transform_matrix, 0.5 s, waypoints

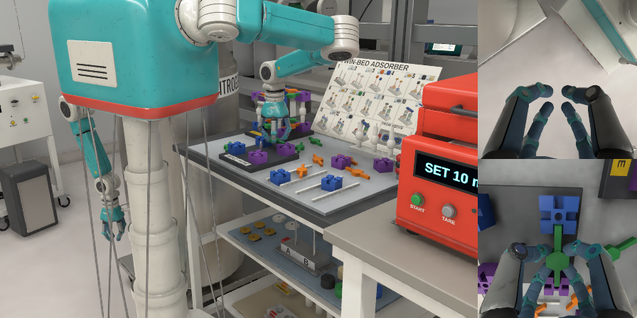R 378 -176 922, 0 1 -100, 53 -85 -1, 25, tips 0 -19 122, 19 0 122, 0 19 122, -19 0 122. L 82 341 532, 0 0 -100, 0 -100 0, 20, tips 0 17 123, 17 0 123, 0 -17 123, -17 0 123. Base. Camera -755 -1005 1361, 71 62 -34, 64 -76 -4
right matrix: 0.849 0.529 -0.001 0.378 0.529 -0.849 0.012 -0.176 0.005 -0.011 -1.000 0.922; gripper: 0.025; thumb: 0.000 -0.019 0.122; index: 0.019 0.000 0.122; middle: 0.000 0.019 0.122; ring: -0.019 0.000 0.122
left matrix: 1.000 0.000 -0.002 0.082 0.000 -1.000 0.000 0.341 -0.002 0.000 -1.000 0.532; gripper: 0.020; thumb: 0.000 0.017 0.123; index: 0.017 0.000 0.123; middle: 0.000 -0.017 0.123; ring: -0.017 0.000 0.123
base: 0.000 0.000 0.000

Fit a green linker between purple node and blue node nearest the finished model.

right matrix: 0.849 0.529 -0.002 0.378 0.529 -0.849 0.012 -0.176 0.004 -0.011 -1.000 0.913; gripper: 0.010; thumb: 0.000 0.000 0.111; index: -0.008 0.000 0.105; middle: 0.000 -0.008 0.106; ring: 0.008 0.000 0.106
left middle: 0.000 -0.016 0.123
